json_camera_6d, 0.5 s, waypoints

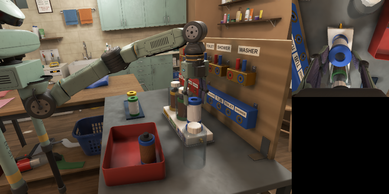R 187 9 671, 9 93 35, -97 15 -18, 54. Base. Camera 435, -9 -93 -35
{"arm": {"position": [0.187, 0.009, 0.671], "rotation": [0.218, 0.325, -0.920, -0.972, 0.155, -0.175], "gripper": 0.054}, "base": [0.000, 0.000, 0.000]}

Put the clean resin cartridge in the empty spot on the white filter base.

{"arm": {"position": [0.189, 0.031, 0.680], "rotation": [0.216, 0.325, -0.921, -0.973, 0.153, -0.174], "gripper": 0.050}, "base": [0.000, 0.000, 0.000]}
